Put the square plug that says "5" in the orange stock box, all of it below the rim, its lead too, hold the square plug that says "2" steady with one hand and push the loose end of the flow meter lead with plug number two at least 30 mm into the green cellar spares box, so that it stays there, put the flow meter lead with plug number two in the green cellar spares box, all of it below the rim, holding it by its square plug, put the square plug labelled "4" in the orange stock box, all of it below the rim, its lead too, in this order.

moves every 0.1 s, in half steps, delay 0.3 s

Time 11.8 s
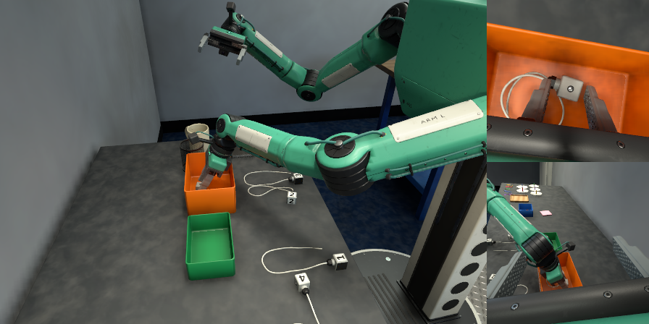C533 R481566500480520404406470513110e567611555 L465653449453588495490500600044e550588381

hold
L502470498
L504440499
L502416498
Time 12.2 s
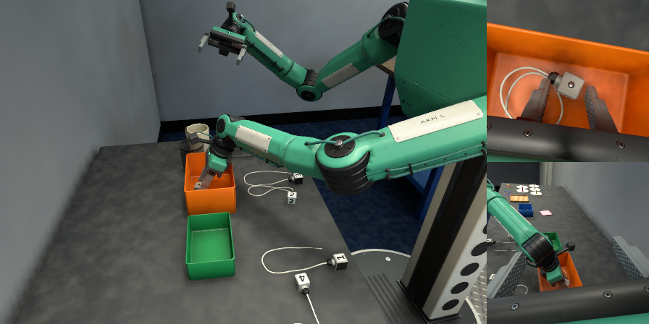C533 R481566500480520404406470513110e567611555 L465653449453588495490500600044e550588381

L507404497
L522404494500502500500e489472475
L542416492500504500500e493482462
L568450485500508502500
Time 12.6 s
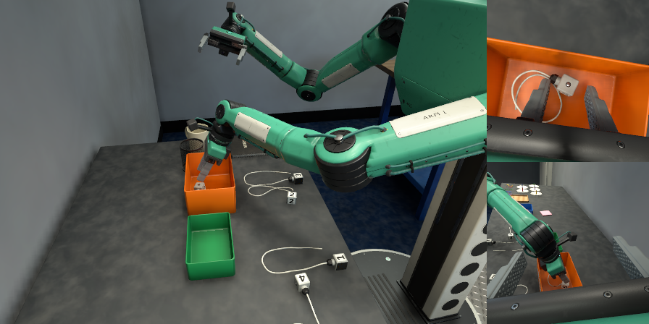C533 R481566500480520404406470513110e567611555 L465640449453588495490500600044e548584379

L591486484500510502500
L604508480500510502500
L606512481502512502500
L604514482500512502500
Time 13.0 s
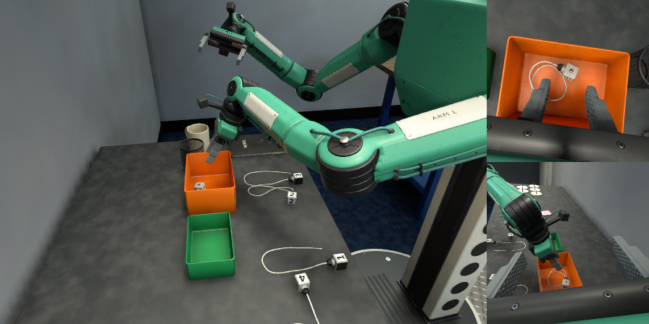C533 R481566500480520404406470513110e567611555 L475625448451587497495500600044e546580369

L604516482500510502500
L606514483500510502500
L606514483500512502500
L606514483500512502500
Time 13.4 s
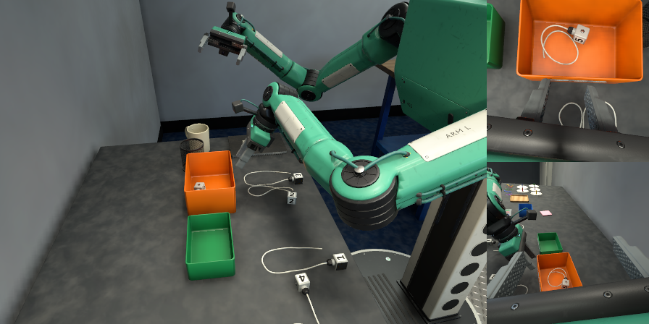C533 R481565499480520404406470513110e567611555 L497627444449586502503500600044e549585355

L606516481500510502500
L602514482500510502500
L593512484500510502500
L576512487500508502500
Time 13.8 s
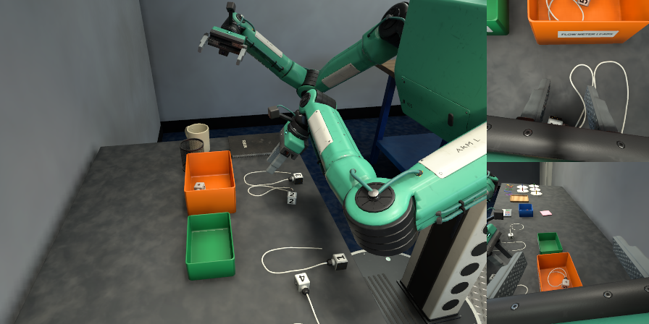C533 R481566500480520404406470513110e567611555 L519630441447585506511500599044e554590346

L555508491500506500500
L531504496
hold
hold
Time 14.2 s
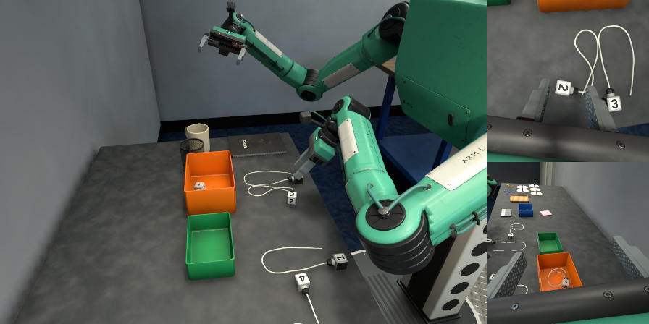C533 R481565500480520404406470513110e567611555 L536632438446584509517500598044e558595341

hold
L498522498
L495550497500502500500e510510492
L491566496
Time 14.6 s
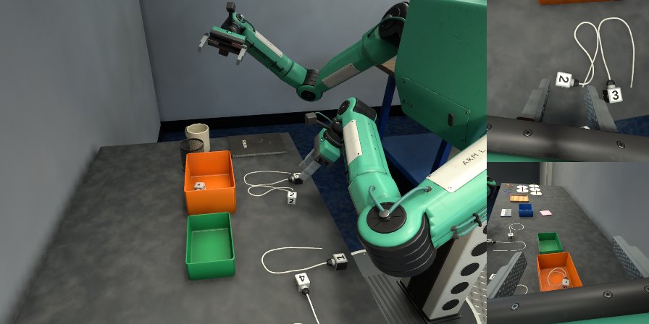C533 R481566500480520404406470513110e567611555 L539633438447584510518500598044e559596341

L491568496
L492560498
L494544499502502502500
L494534501
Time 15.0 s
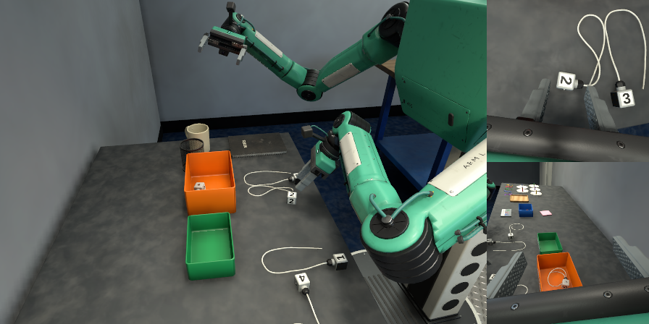C533 R481566500480520404406470513110e567611555 L537644437447584510519500598044e561598339

L496530499500500500500
L498516500
hold
hold
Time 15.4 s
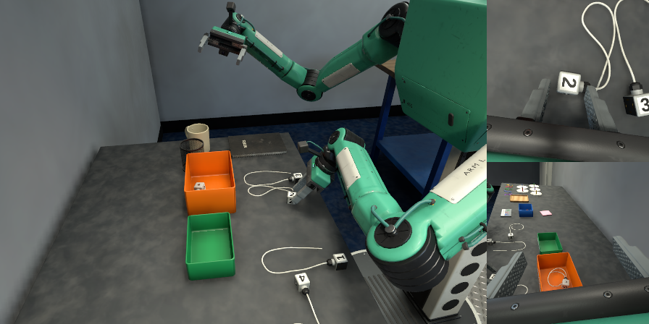C533 R481566500480520404406470513110e567611555 L535654437446584511520500598044e564602339

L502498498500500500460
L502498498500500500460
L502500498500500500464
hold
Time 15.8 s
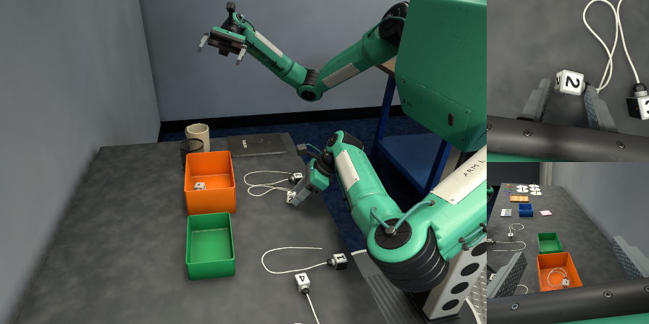C533 R481566500480520404406470513110e567611555 L535655437447584510519500598044e564603339

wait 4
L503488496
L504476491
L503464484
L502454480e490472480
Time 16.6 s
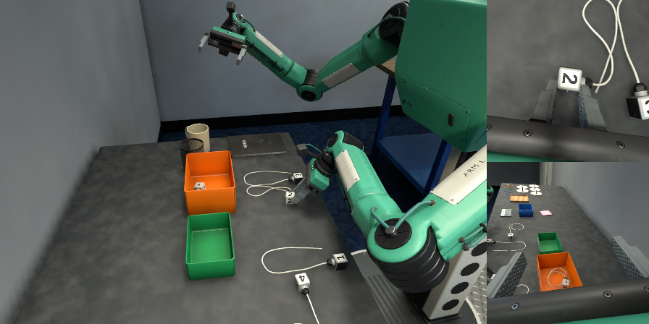C533 R481566500480520404406470513110e567611555 L535655437447584510519500598027e564603339

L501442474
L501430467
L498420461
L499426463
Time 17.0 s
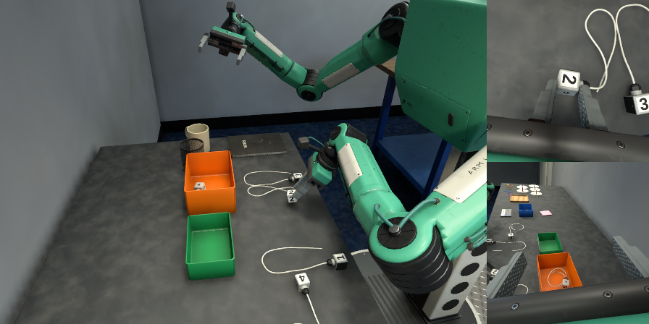C533 R481565500480520404406470513110e567611555 L535647434447584511519500598028e563600336

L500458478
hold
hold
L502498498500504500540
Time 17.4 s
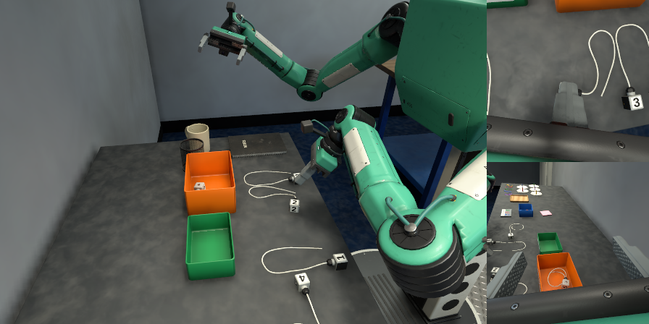C533 R481565499480520404406470513110e567611555 L534632427447584511520500598000e562592329

L500500500500520500540
L500502500498538500540
L500504502498550498500
L498502502498556498500
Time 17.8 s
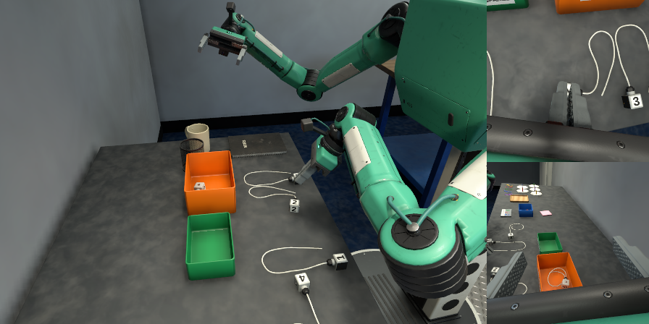C533 R481566500480520404406470513110e567611555 L534632427447584512522500597015e562591328

L498502502498558498500e506454458
L500502500498558498500
L502502500498556498500
L502504500500556498500e500456478
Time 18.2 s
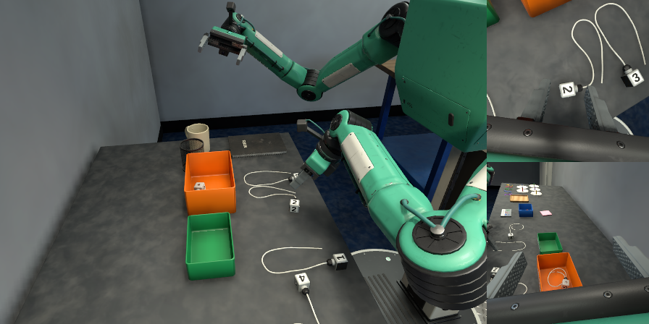C533 R481565499480520404406470513110e567611555 L533633427456585529557501582044e564585320

L502504500500558498500
L501502496498556500500
L501502496498556500500
L502502498498558498500
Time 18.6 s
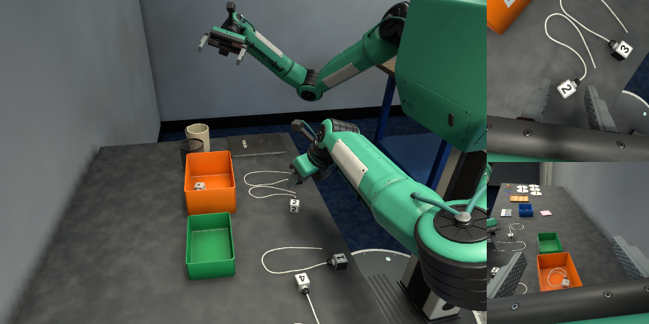C533 R481565500480520404406470513110e567611555 L533634428473586543586501552044e564575314

L503502496498558498500
L503502496498556500500
L503502495498550500500
L503502496498540498500
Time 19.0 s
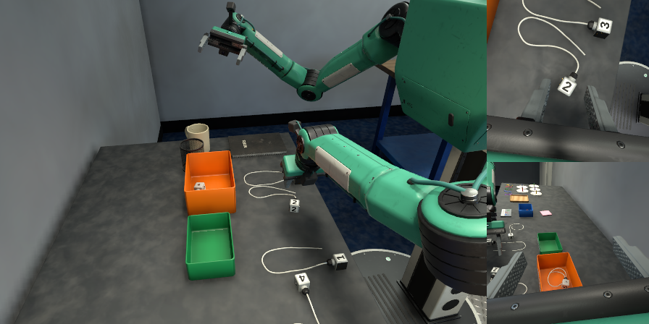C533 R481566500480520404406470513110e567611555 L533635428493587549599501512044e563567313

L503500496500524500500
hold
L503498496500502500500
L502498498
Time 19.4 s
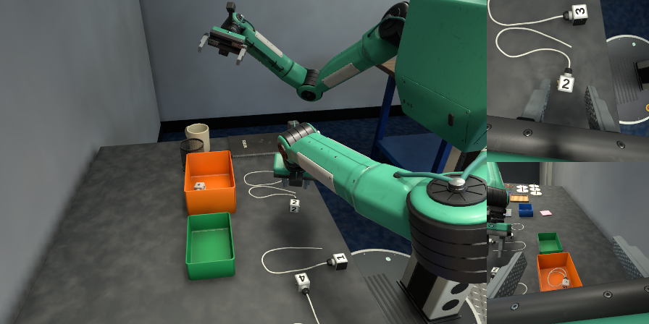C533 R481566500480520404406470513110e567611555 L533635427510587548598500479044e560566316

hold
L502504500500498500506
L504524501
L506548501500498500500e498520512
